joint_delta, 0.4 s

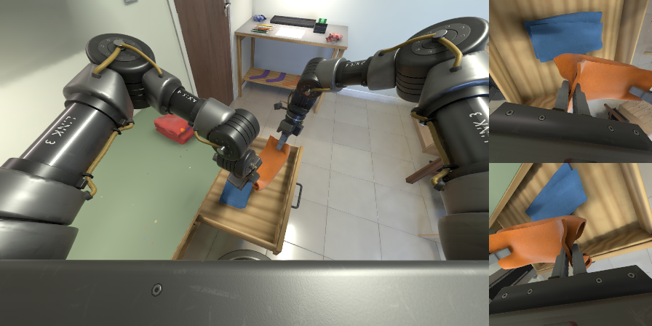R joints 103 16 -129 76 -49 39 -74, 571 -146 875, -24 26 -94, 73 -58 -34, 9. L joints 98 -1 -108 120 -70 -22 80, 420 -19 875, 30 -19 -94, 71 -61 35, 10. Torso joints 697. Base. Head 0 54. Camera 123 1 1382, 58 0 -81, 0 -100 0

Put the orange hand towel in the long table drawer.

R469475487454479515384496 L489399463453484491654496 T501 E500500
